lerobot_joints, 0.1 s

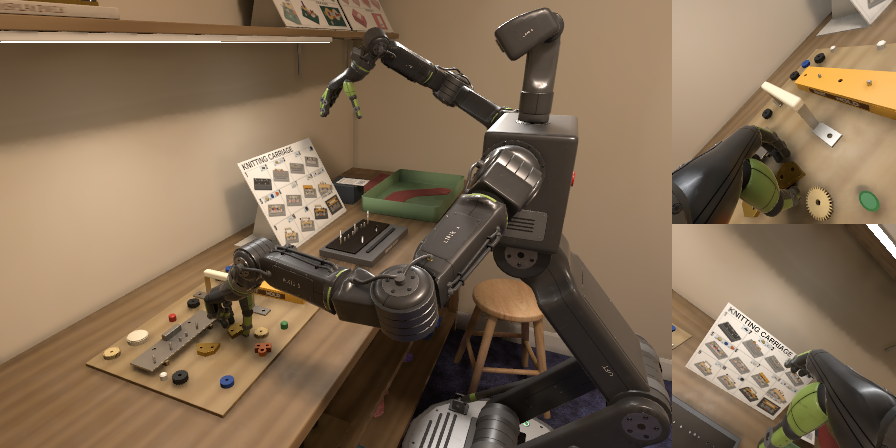R joints 112 36 -78 84 -102 92 -134, 563 -176 385, 0 0 -100, 100 0 0, 96, tips 15 -12 123, 21 106 124, 4 106 125, -13 107 122, -28 104 102. L joints 31 64 -32 87 71 -53 -5, 523 426 23, 0 0 -100, -97 24 0, 42, tips 15 -18 124, 24 -76 125, 6 -75 125, -10 -40 66, -22 -39 59. Torso joints 383. Base. Camera -33 1055 574, 42 -83 -37, -90 -44 -1
{"right_j1.pos": 112.1, "right_j2.pos": 36.1, "right_j3.pos": -77.7, "right_j4.pos": 83.8, "right_j5.pos": -102.3, "right_j6.pos": 92.0, "right_j7.pos": -133.8, "right_grip.pos": 100, "right_thumb_x.pos": 14.9, "right_thumb_y.pos": -12.0, "right_thumb_z.pos": 123.1, "right_index_x.pos": 21.1, "right_index_y.pos": 105.6, "right_index_z.pos": 124.2, "right_middle_x.pos": 3.9, "right_middle_y.pos": 106.3, "right_middle_z.pos": 125.3, "right_ring_x.pos": -12.6, "right_ring_y.pos": 106.7, "right_ring_z.pos": 121.6, "right_little_x.pos": -28.2, "right_little_y.pos": 104.3, "right_little_z.pos": 102.2, "left_j1.pos": 31.4, "left_j2.pos": 64.1, "left_j3.pos": -32.2, "left_j4.pos": 86.8, "left_j5.pos": 70.5, "left_j6.pos": -53.5, "left_j7.pos": -4.5, "left_grip.pos": 44, "left_thumb_x.pos": 15.1, "left_thumb_y.pos": -18.1, "left_thumb_z.pos": 124.2, "left_index_x.pos": 23.7, "left_index_y.pos": -75.6, "left_index_z.pos": 125.3, "left_middle_x.pos": 6.0, "left_middle_y.pos": -75.4, "left_middle_z.pos": 125.1, "left_ring_x.pos": -9.9, "left_ring_y.pos": -40.1, "left_ring_z.pos": 66.4, "left_little_x.pos": -21.7, "left_little_y.pos": -39.3, "left_little_z.pos": 59.4, "t1.pos": 383.3, "forward.pos": 0.0, "left.pos": 0.0, "turn_left.pos": 0.0}

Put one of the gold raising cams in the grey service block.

{"right_j1.pos": 112.1, "right_j2.pos": 36.1, "right_j3.pos": -77.7, "right_j4.pos": 83.8, "right_j5.pos": -102.3, "right_j6.pos": 92.0, "right_j7.pos": -133.8, "right_grip.pos": 100, "right_thumb_x.pos": 14.9, "right_thumb_y.pos": -12.0, "right_thumb_z.pos": 123.1, "right_index_x.pos": 21.1, "right_index_y.pos": 105.6, "right_index_z.pos": 124.2, "right_middle_x.pos": 3.9, "right_middle_y.pos": 106.3, "right_middle_z.pos": 125.3, "right_ring_x.pos": -12.6, "right_ring_y.pos": 106.7, "right_ring_z.pos": 121.6, "right_little_x.pos": -28.2, "right_little_y.pos": 104.3, "right_little_z.pos": 102.2, "left_j1.pos": 31.3, "left_j2.pos": 64.0, "left_j3.pos": -32.2, "left_j4.pos": 86.8, "left_j5.pos": 70.4, "left_j6.pos": -53.3, "left_j7.pos": -4.6, "left_grip.pos": 44, "left_thumb_x.pos": 15.3, "left_thumb_y.pos": -17.9, "left_thumb_z.pos": 124.2, "left_index_x.pos": 23.6, "left_index_y.pos": -74.6, "left_index_z.pos": 125.3, "left_middle_x.pos": 6.0, "left_middle_y.pos": -75.5, "left_middle_z.pos": 125.0, "left_ring_x.pos": -9.9, "left_ring_y.pos": -40.9, "left_ring_z.pos": 65.9, "left_little_x.pos": -21.4, "left_little_y.pos": -39.0, "left_little_z.pos": 60.3, "t1.pos": 383.3, "forward.pos": -0.2, "left.pos": 0.1, "turn_left.pos": 0.0}
